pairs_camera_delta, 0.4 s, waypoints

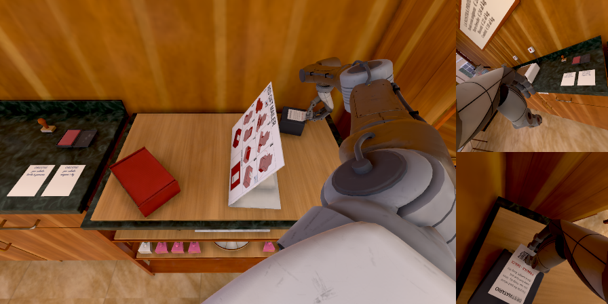R 386 -174 975, -44 49 75, 85 48 19, 0, tips 17 41 133, 24 56 134, 6 56 134, -11 54 131. L -668 175 274, -14 52 84, 66 68 -31, 50, tips 13 -18 134, 25 -84 135, 7 -84 135, -11 -84 131. Base. Head -38 49. Camera 724, 0 -66 -76

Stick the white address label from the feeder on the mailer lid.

R: position x=+1 y=+0 z=+0 rotation rx=-0.1 ry=+0.1 rz=+0.0 thumb thumb_x=+0 thumb_y=+12 thumb_z=-3 index index_x=-1 index_y=-4 index_z=-2 middle middle_x=+0 middle_y=-4 middle_z=-2 ring ring_x=+0 ring_y=-1 ring_z=+0 | L: position x=+0 y=+0 z=+0 thumb thumb_x=+0 thumb_y=+0 thumb_z=+0 index index_x=+0 index_y=+1 index_z=+0 middle middle_x=+0 middle_y=+0 middle_z=+0 ring ring_x=+0 ring_y=+0 ring_z=+0 | base forward=+0 left=+0 turn_left=+0.0
